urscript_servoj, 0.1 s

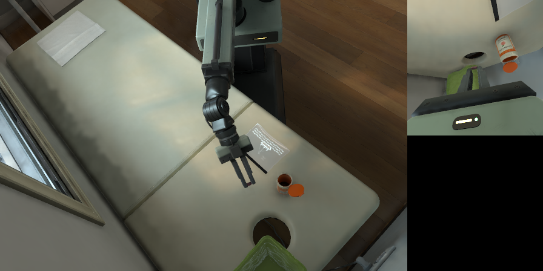R joints 1 10 28 -46 -38, 758 77 113, 70 33 -64, -43 90 0, 16. Torso joints 426. Camera 1094 147 1081, -46 -20 -87, -5 98 -20
servoj([0.0145, 0.010, 0.4886, -0.8089, -0.6616])
rq_move(218)
set_torso([0.426])

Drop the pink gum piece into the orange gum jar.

servoj([-0.0698, 0.010, 0.4438, -0.7724, -0.5821])
rq_move(223)
